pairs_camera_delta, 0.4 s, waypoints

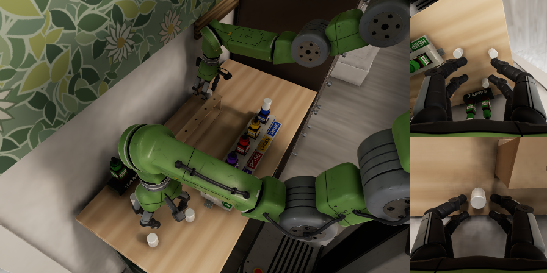R 1 -180 1084, -12 57 81, -52 66 -54, 42, tips 19 -29 147, 18 29 146, -18 28 147, -18 -29 147. L -98 176 655, -1 62 78, -82 44 -37, 42, tips 19 29 147, 18 -29 147, -18 -28 146, -18 29 146. Base. Camera 763, 2 -62 -78

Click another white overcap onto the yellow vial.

R: position x=+0 y=+0 z=+0 grip=-16 thumb thumb_x=+0 thumb_y=+7 thumb_z=+0 index index_x=+0 index_y=-7 index_z=+0 middle middle_x=+0 middle_y=-8 middle_z=+0 ring ring_x=+0 ring_y=+8 ring_z=+0 | L: position x=+0 y=+0 z=+0 grip=+1 thumb thumb_x=+0 thumb_y=+0 thumb_z=+0 index index_x=+0 index_y=+0 index_z=+0 middle middle_x=+0 middle_y=+0 middle_z=+0 ring ring_x=+0 ring_y=+0 ring_z=+1
